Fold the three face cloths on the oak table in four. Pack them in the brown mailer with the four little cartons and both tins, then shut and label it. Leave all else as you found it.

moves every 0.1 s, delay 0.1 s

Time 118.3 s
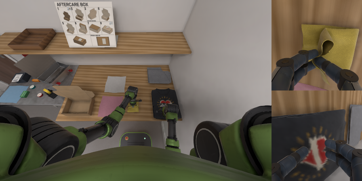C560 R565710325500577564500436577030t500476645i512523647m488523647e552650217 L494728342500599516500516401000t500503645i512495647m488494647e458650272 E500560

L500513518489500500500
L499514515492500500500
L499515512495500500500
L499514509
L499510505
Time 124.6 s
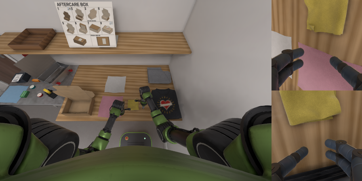C560 R516725342501598517501483598030t500476645i512523647m488523647e545650273 L466717327501581559500559419049t500534646i512467647m488467647e439652225 E500560

R465526506489500500500 L476498473505500500500t500505500i500495500m500495500
R475523502492500500500 L482498479504499500500t500503500
R487519500495500501500 L490498487503499500500
R495515499
R499512499
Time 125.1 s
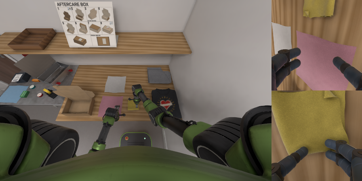C560 R504735344501600504501496600030t500476645i512523647m488523647e537643288 L458716319500577564500564423059t500539646i512462647m488463647e439649213 E500560

R501510499
R501506499
hold
hold
hold
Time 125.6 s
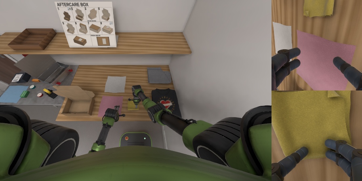C560 R503738344500600503501497600030t500476645i512523647m488523647e535641292 L458716319500576564500564424059t500539646i512462647m488462647e438648213 E500560

hold
Rt500500501
L501500500
Rt500500501
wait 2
R505503499
R509503499
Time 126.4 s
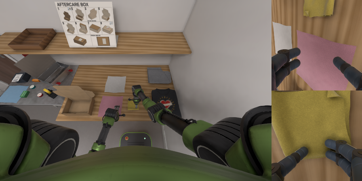C560 R503738344500600503501497600030t500476645i512523647m488523647e535640292 L458717319500576564500564424059t500539646i512462647m488462647e438649214 E500560

R517503499
R523503499t500499501
R529503498
R532503497t500498501
R534503498t500497501
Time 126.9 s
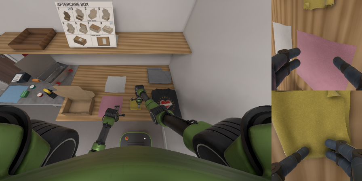C560 R512738344500600503501497600028t500478645i512523647m488523647e540643288 L458717319500576564500564424059t500539646i512462647m488462647e438649213 E500560

R535503498
R536503498
R535503497t500497501
R534503498t500496501
R531503498
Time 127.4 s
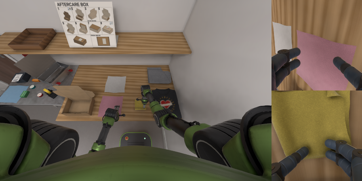C560 R525738344500600503501497600029t500477645i512523647m488523647e546646285 L458717319500577564500564423059t500539646i512462647m488462647e438649213 E500560

R526503498
R520504497
R513504498
hold
R504503498
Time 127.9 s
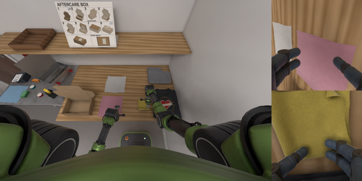C560 R533738344500600503501497600030t500476645i512523647m488523647e549647283 L458717319500576564500564424059t500539646i512462647m488462647e438649214 E500560

hold
hold
R502494496504500499500t500493501i500504500m500504500
R502484494508500499500t500492501
R500475489513500500500t500489501i500506500m500506500
R498472484516500500500t500497500
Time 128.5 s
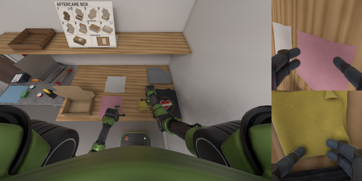C560 R534735343501600508501492600039t500470646i512526647m488526647e550649278 L458716318500577564500564423059t500539646i512462647m488462647e438649213 E500560

R496474478518500500500t500497499i500506500m500506500
R494476474518500500500i500505500m500505500
R493479470518500500500t500497499i500506500m500506500
R493481469518500500500
R495483468518500500500t500495500i500506500m500506500
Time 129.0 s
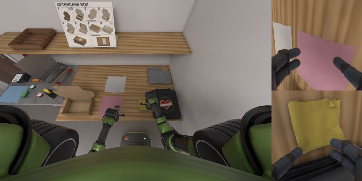C560 R531724333501593536501464593053t500464645i512534647m488534647e556655247 L458716319500576564500564424059t500539646i512462647m488462647e438649213 E500560

R496484468518500500500i500504500m500504500
R498486469518500500500t500493500i500507500m500507500
R499487471518499500500t500496500i500504500m500504500
R500489476515499500500t500495500i500506500m500506500
R500492481512500500500
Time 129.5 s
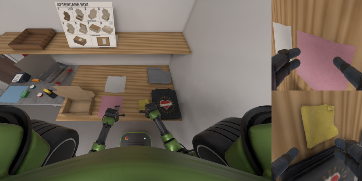C560 R530718321501581559500441581066t500458645i512541647m488541647e566652225 L458716319500576564500564424059t500539646i512462647m488462647e438649214 E500560

R500495489507500501500t500497500
hold
hold
hold
B500501500
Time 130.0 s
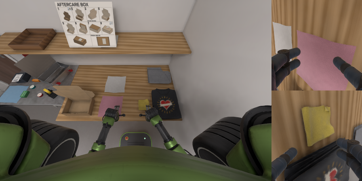C560 R530716318500577564501436577072t500455645i512544647m488544647e570650221 L458716319500576564500564424059t500539646i512462647m488462647e438649214 E500560

B500507500
B500518500
B500532500
B500544500
B500552499
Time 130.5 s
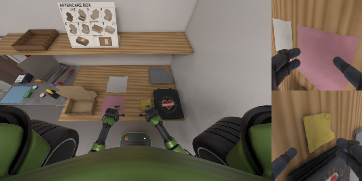C560 R528716318500577564501436577072t500455645i512544647m488544647e569650221 L456716319499576564500564424059t500539646i512462647m488462647e437649214 E500560

B500557499
B500559500
B500558500
B500552499
B500544499
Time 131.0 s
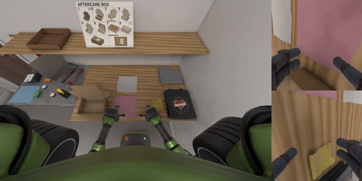C560 R531716318501577564500436577072t500455645i512544647m488544647e574650221 L458717319500576564500564424059t500539646i512462647m488462647e442649214 E500560

B500534500
B500522500
B500509500
hold
hold
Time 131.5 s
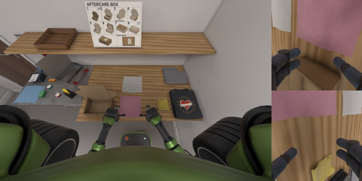C560 R532716318501577564500436577072t500455645i512544647m488544647e572650221 L459717319500576564500564424059t500539646i512462647m488462647e440649214 E500560

hold
hold
hold
hold
hold
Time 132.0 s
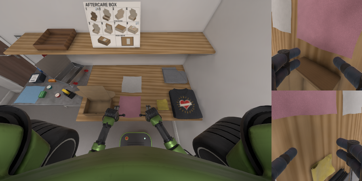C560 R530716318500577564500436577072t500455645i512544647m488544647e570650221 L458716319500576564500564424059t500539646i512462647m488462647e438649214 E500560

hold
hold
R495506496499500500500 L501506496498500500500t500501500i500499500m500498500
R488513491497500500500 L501513491497500500500t500503500i500497500m500497500
R480521486496500500500 L501521486495500500500m500497500
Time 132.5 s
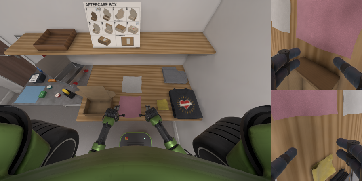C560 R528718317500578563501437578072t500455645i512544647m488544647e570651222 L458718318500578563500563422061t500540646i512461647m488461647e438649214 E500560

R475527483495500500500 L502526483494500500500t500504500i500496500m500496500
R473530481494500500500 L503529481493500500500t500503500
R472531481494500500500t500499500i500501500m500501500 L503530481492500500500t500504500i500496500m500496500
R472531480494499501500 L503530480492500500500
R473530481494499501500 L502529481492500500500t500503500i500496500m500497500
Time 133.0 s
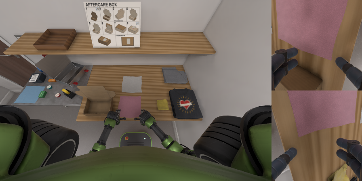C560 R518730310501582557501443582072t500455645i512544647m488544647e571652228 L459729311500583556500556417070t500544646i512457647m488457647e437649214 E500560

R477526483494499501500 L502525484493501500500
R482521488496500500500 L502520488495501500500m500498500
R490519492497500500500 L501519493497500500500t500501500
R495519496 L501520496
R499519498 L500519498
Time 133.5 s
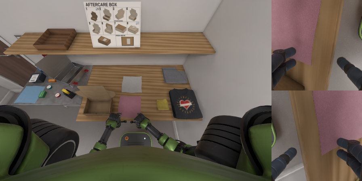C560 R510740304501585552500448585073t500454645i512544647m488544647e569653235 L460740305500587549500549413075t500546646i512454647m488454647e437649216 E500560

R500515499 L500515499
R500509500 L500509499
hold
hold
R501501499 Li500501500m500501500
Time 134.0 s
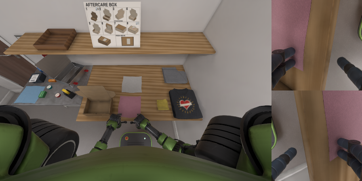C560 R510745305500585552500448585074t500454645i512545647m488545647e567654237 L459745305500587549500549413076t500547646i512453647m488453647e437650219 E500560

Li500502500
Rt500502500i500497500m500497500 Lt500497500i500504500m500504500
R503501499500500500500t500505500 L502500499500500500500i500503500m500503500
R505500497501500500500t500503500 L504500497501500500500t500490499i500507500m500508500
R507500496502500500500t500504500i500495500m500495500 L506500495502500500500t500496500i500505500m500505500
R507500495503500500500t500505500i500495500m500495500 L506500494503501500500t500496500i500505500m500505500
R507500495503500500500t500504500i500495500m500495500 L506500494503501500500i500505500m500505500
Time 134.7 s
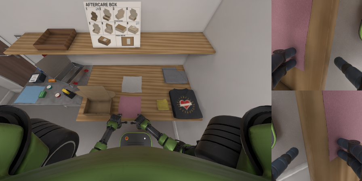C560 R511745304500585553500447585070t500458645i512544646m488544646e568653235 L461745304500586551500551414067t500540645i512456646m488456646e436650218 E500560

R507500495504500500500t500505500i500495500m500495500 L506500494504500500500t500496500i500505500m500505500
R506499495504500500500i500495500m500495500 L506500495504500500500i500505500m500505500
R506499495504500500500t500505500i500495500m500495500 L507500495505500500500t500495500i500505500m500505500
R506500495505500500500t500504500i500495500m500495500 L506499496505500500500t500496500i500505500m500505500
R506500495505500500500t500505500i500495500m500495500 L506499495505500500500t500495500i500509500m500509500
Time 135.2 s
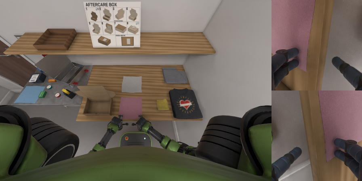C560 R514745302500581558500442581056t500465645i512538647m488538647e573652232 L463745302500583556500556417057t500535645i512461647m488461646e431648216 E500560

R506499496506500500500t500504500i500495500m500495500 L506499495506500499500t500496500i500505500m500505500
R506499495506500500500t500505500i500491500m500491500 L507500495507500499500t500495500i500505500m500505500
R506499495507500500500t500504500i500495500m500495500 L506500495507500500500t500496500i500505500m500505500
R506500495507500500500t500505500i500495500m500495500 L506500495508500500500t500495500i500505500m500505500
R507501495508500500500i500495500m500495500 L506500495509500500500t500496500i500505500m500505500
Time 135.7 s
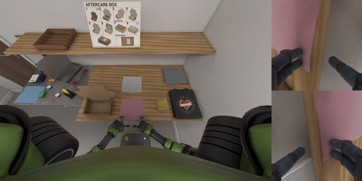C560 R516744300500576565500435576044t500471645i512531647m488532647e577651231 L466744301500577563500563423045t500530645i512467647m488467647e426647215 E500560

R506501495509500500500t500505500i500495500m500495500 L506500494510501500500t500495500i500505500m500505500
R506500495510500500500i500495500m500495500 L506500494510501500500i500505500m500505500
R506500495510500500500t500505500i500495500m500495500 L506500494511501500500t500495500i500505500m500505500
R506500495511500501500i500494500m500494500 L506501495513500500500i500505500m500505500
R506500496512499501500i500494500m500494500 L506501495513500500500i500505500m500505500
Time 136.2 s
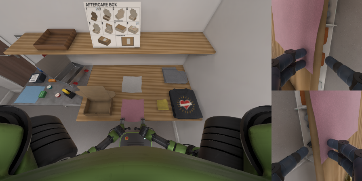C560 R519744298501566575500425566032t500477645i512526647m488526647e582650231 L468744299500567574500574433032t500523645i512474647m488474647e417646219 E500560

R504500497509499500500i500498499m500498499 L504501496509500499500i500502500m500502500
Rt500506499i500496499m500496499 L503500498505500499500t500495499i500504499m500504499
Rt500499500i500497500m500497500 Lt500500501i500503500m500503500
R500500499t500499500 Lt500497499i500503499m500503499
Lt500502500i500502500m500502500
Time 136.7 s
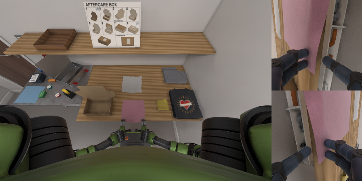C560 R520744297500558582500418558023t500482645i512521646m488521646e586649234 L470744297500557582500582443024t500519645i512478647m488478646e411646225 E500560

Li500502500m500503500
Rm500497499 Li500503500
R501500500501500500500m500498499 L500500499501500500500t500498500i500505500m500505500
R501500498504501500500t500506498i500494498m500494498 L500500498504500501500t500496499i500504499m500503499
R501500497507500500500t500505500i500494499m500494499 L500499497507500501500t500500501i500502500m500502500
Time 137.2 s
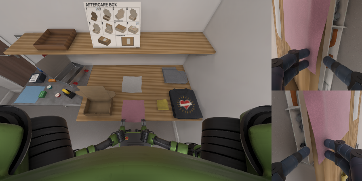C560 R520744297500557582500418557025t500479645i512521647m488521647e586649234 L470744297500557582500582443023t500519645i512479647m488479647e411646226 E500560

R500498496509500500500m500495500 L500499496508500500500t500496500i500506499m500506499
R500497496508500500500t500502501i500495500m500496500 L500497496507500500500m500505500
R500496496504500500500t500504501i500495500m500495500 L500496496t500495500i500505500m500505500
R500496496500500500500t500504500i500495500m500495500 L500495496500500500500t500496500i500505500m500505500
R500495497t500505500i500495500m500495500 L500495497t500496500i500505500m500505500
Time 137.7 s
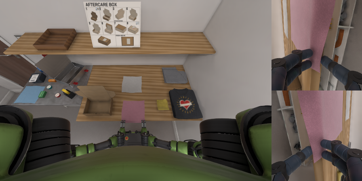C560 R520743296500549587500413549010t500486646i512514647m488514647e588649238 L470743296500549587500587451011t500514645i512486647m488486647e407646233 E500560

R500496498t500505500i500495500m500495500 L500496499t500496500i500505500m500505500
Rt500505500i500495500m500495500 Lt500496500i500505500m500505500
R500499500t500505500i500495500m500495500 L500499500t500496500i500505500m500505500
Rt500505500i500495500m500495500 Lt500496500i500505500m500505500
Rt500505500i500495500m500495500 Lt500496500i500505500m500505500
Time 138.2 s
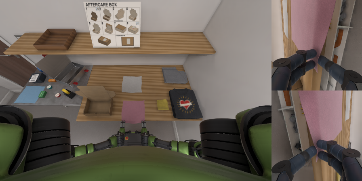C560 R520742295500550587500413550000t500493646i512507647m488508647e588649238 L470742295500550587500587450000t500508645i512493647m488492647e407645232 E500560

Rt500505500i500495500m500495500 Lt500496500i500505500m500506500
Rt500505499i500494499m500494499 Lt500495500i500506500m500506500
Rt500505497i500496498m500496498 Lt500494499i500507499m500506499
Rt500515492i500488494m500488494 Lt500491496i500508496m500508496
R500496501498500500500t500524486i500481490m500482490 L500497501498500500500t500481490i500516492m500516492
R500488504494500500500t500527484i500479489m500479489 L500489504494500500500t500473484i500523488m500522488
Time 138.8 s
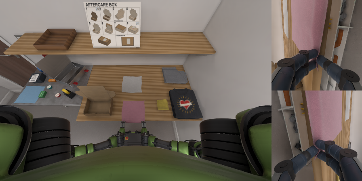C560 R520742295500550587500413550000t500494646i512505647m488506647e588649238 L470741295500550587500587450000t500507647i512495648m488496648e407645232 E500560

R500481508491500500500 L499482508491500500500t500474484
R501478512489500500500 L499478511489500500500i500521489
R502477514488500500500 L500477514489500500500
R502477517488500500500 L500477517488500500500
R501478520488500500500 L500478521488500500500
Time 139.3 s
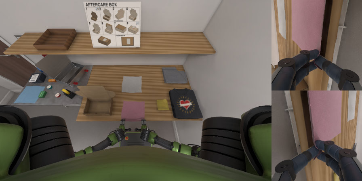C560 R520734300500562578500422562000t500496646i512504647m488505647e587648228 L470734300500562579500579438000t500505645i512497647m488497647e413644218 E500560

R501480523488500500500 L500479524488500500500
R501481526488500500500 L500481526488500500500
R501483528488500500500 L500483528488500501500
R501485530489501499500 L500484530488500501500
R501487531489501499500 L500487531488500500500
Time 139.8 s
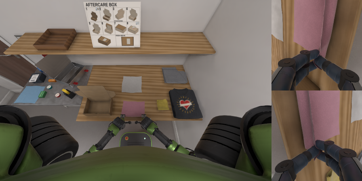C560 R520726310499575566500434575000t500496646i512504647m488505647e575651225 L470726310500575566500566425000t500504645i512497647m488497647e428648217 E500560

R501489532488500499500 L499489532488499500500
R501491533488500500500 L499491533488499500500
R501493533488500500500 L500493533488500501500
R501496533488500500500 L500496533488500501500
R501498533488500499500 L500499533488500501500
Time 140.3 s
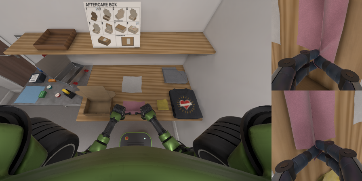C560 R520722323499586551500449586000t500496645i512504647m488505647e561654237 L471722323501586552500552414000t500504645i512497647m488497647e440654232 E500560

R501501533489501499500 L500501533488500500500
R501503532489501499500 L500503532488500500500t500477486
R501506530488500499500 L499505531488500501500
R501508529488500500500 L499508529488499501500
R500510527488500500500 L500510527488499501500
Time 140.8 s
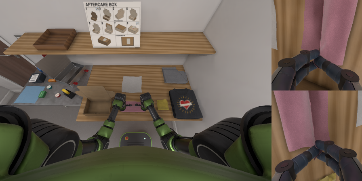C560 R521723337500594535500465594000t500497645i512504647m488505647e552654256 L471723337501594535499535406000t500504645i512497647m488497647e448655253 E500560

R501512525488500500500 L500513525488500500500
R501514523488500499500 L500514523488500500500
R501516520488500499500 L499516520488500500500
R500518518489500499500 L499517518489500501500
R500519515489500500500 L499519515489500501500
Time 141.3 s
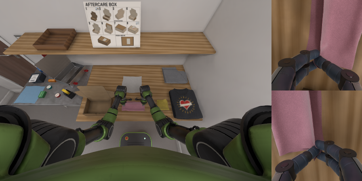C560 R521730347500598517500483598000t500497645i512504647m488505647e546649277 L471730347501598518500518402000t500504645i512497647m488497647e452650274 E500560

R501520512489500500500 L500520512489500501500
R501517508490500500500 L500517508490500500500
R501510504 L500510504
hold
L499501498499500501500
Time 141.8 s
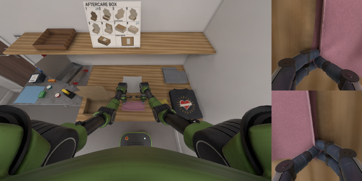C560 R521736351499600504500496600000t500497645i512504647m488505647e543641291 L471736351501600504500504400000t500503645i512497647m488497647e455644288 E500560

hold
hold
hold
R501501502501500499500t500522487i500482491m500482491 L500500502501500500500t500479488i500519490m500519490
R501500504502500499500t500512493i500489495m500489495 L500499505502500500500t500488494i500511494m500511494
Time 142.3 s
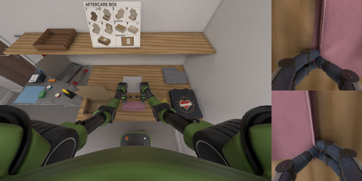C560 R521737351499600504500496600000t500497645i512504647m488505647e543641293 L471737351500600503500503400000t500503644i512497647m488497647e455643290 E500560

R501499506503500499500t500495499i500504499m500504499 L500499507503500500500t500505499i500495498m500495498
R500499508503500499500t500495500i500503500m500503500 L499499508504500501500t500505501i500496499m500496499
R500498510504500500500t500486500i500513499m500512500 L499498510505500501500t500515501i500488499m500487499
R500497511506500500500t500491501i500506500m500507501 L500497510506500501500t500509502i500493500m500492500
R500492508508500500500t500489500i500511500m500510500 L501491509508500500500t500511500i500489500m500489500
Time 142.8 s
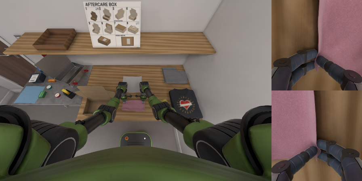C560 R521736355500600508500492600005t500488645i512511646m488511646e542640294 L471736355500600508500508400006t500512645i512489646m488489646e455643290 E500560

R501486504510500500500i500506500 L501486504509499500500t500505500i500494500m500494500
R509482495511500500500t500497500m500504500 L503483497509497500500i500496500
R519482485512500500500 L505485489509493501500i500499500m500499500
R531481476514500500500 L508485482509489502500
R539478470516500500500 L510484477510486502500
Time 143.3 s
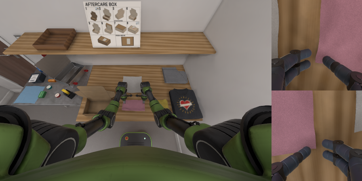C560 R524731356500598521500479598020t500481645i512518646m488518647e546647281 L472731356499598519503519402020t500519645i512482646m488482646e454648281 E500560

R543475466518501500500 L512482475511484502500t500499500
R543475466518500500500 L512482475511484501500t500500501i500499500m500499500
R537478471516500499500 L510484478509486501500t500497499i500502500m500502500
R529483478513500499500 L507488483507490500500t500499500i500501500m500501500
R517490487 L504493490504494500500t500496499i500502500m500502500
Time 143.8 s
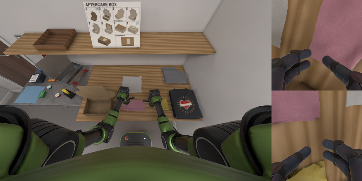C560 R542720343499589546500454589020t500481645i512518646m488518647e556655247 L476723346490594534525535410018t500518645i512482646m488482646e450654261 E500560

R508496494 Lt500501500i500500501
hold
hold
Lm500500501
hold
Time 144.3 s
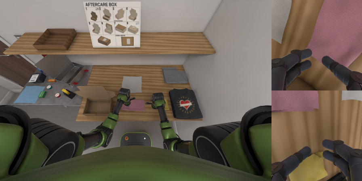C560 R545719341500587550500450587020t500481645i512518646m488518647e557655243 L477722345489593536529537412018t500518645i512483647m488484646e450654259 E500560

hold
R500499498 L499499498
L499499498
hold
hold
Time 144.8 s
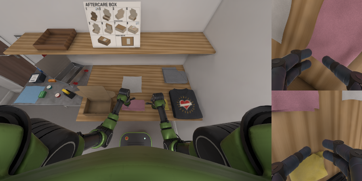C560 R545719340500587550500450587020t500481645i512518646m488518647e557655243 L477722344489593536528537412018t500518645i512483647m488483647e450654259 E500560

R502499497501500500500 L504500499499496499500
R504498495502500500500 L509500499498492499500
R507496493 L515500499497487498500
R510495493503500500500 L519500499496484497500t500499500
R511495492503500500500 L522501499495482496500
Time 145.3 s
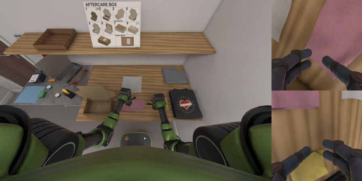C560 R547718339500586552500448586020t500481645i512518646m488518647e557655240 L481722344486594531541534415018t500518645i512483647m488483647e452653261 E500560

R511496492503500500500 L522502499494481495500
R511496492503500500500 L523502499495481495500
R511496491503500500500 L522503498495482495500i500501499
R511496492503500500500 L523503498495482495500
R511496492503500500500 L522503498495482495500
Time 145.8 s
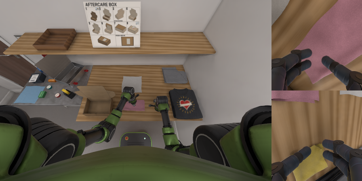C560 R552716336500584555500445584020t500481645i512518646m488518647e557654235 L490724344485597520563525426017t500518645i512483647m488483647e454652266 E500560

R511496492503500500500 L523503499495481495500
R511496492503500499500 L523504499495481496500
R511497491503500499500 L523504498495482495500
R511496492503501500500 L523504498496482494500
R511497492503501500500 L523505498497482493500
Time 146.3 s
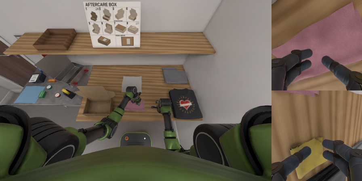C560 R557715333500581559500441581020t500481645i512518646m488518647e556653229 L500726343488599509582515445017t500518645i512484646m488483647e457651271 E500560

R511497492503500500500 L523506498498482493500
R511497492503500500500 L523506498498482493500
R511497491503500500500 L523506498498482492500
R511497491 L523507498498482492500
R512497492502500500500 L524508498499482492500
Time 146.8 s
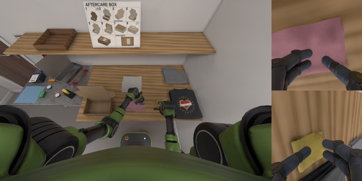C560 R562713329500578562501438578020t500481645i512518646m488518647e554652223 L512729342498600502596503473017t500517645i512484646m488483647e458650272 E500560

R512497492502500500500 L524509497499482492500
R511497492502500499500 L524509497498482492500
R509497493502500499500 L520507498498484494500
R507498495 L515506498499488495500
R504499497 L509509499500493497500
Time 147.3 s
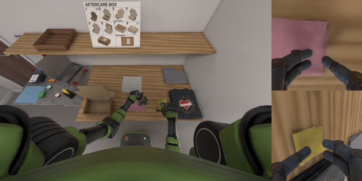C560 R567712327500577564500436577020t500481645i512518646m488518647e552651220 L521732342506600499600494496017t500517645i512484646m488483647e460650271 E500560

L503513499
L501514499
L499513499
L499509498
hold
